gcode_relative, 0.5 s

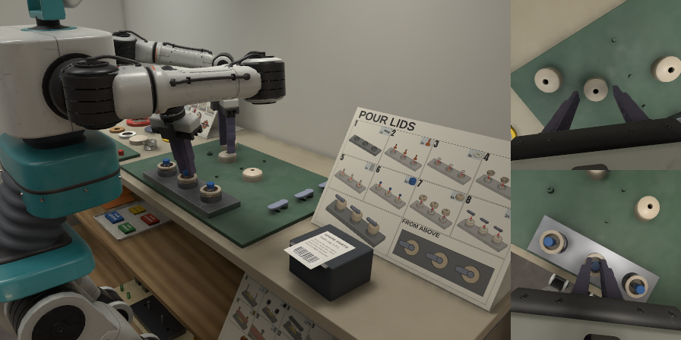R 363 13 77, 23 9 -97, 33 -94 -1, 18. L 587 125 64, 1 0 -100, -35 -94 0, 74. Base. Camera -210 -927 528, 61 70 -39, 75 -66 -1

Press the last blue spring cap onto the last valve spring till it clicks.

T1 G91 G1 X-0.1 Y0.0 Z6.2 A0.0 B0.0 C0.0 S8.8
T2 G91 G1 X0.0 Y-0.1 Z-34.4
